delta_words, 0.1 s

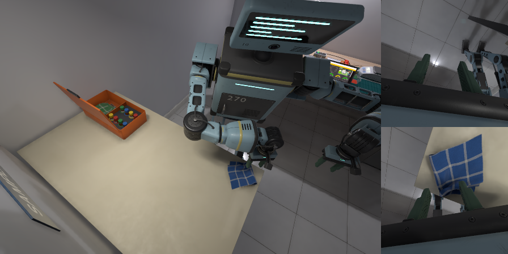R 350 728 425, -1 100 0, -100 -1 -9, 54. L 660 681 399, 3 100 6, -93 0 36, 54. Base. Camera 831, 4 74 67, 100 -6 0

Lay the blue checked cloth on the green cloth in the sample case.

R right 10 down 6 away 1 ccw 1 L right 0 B500500500
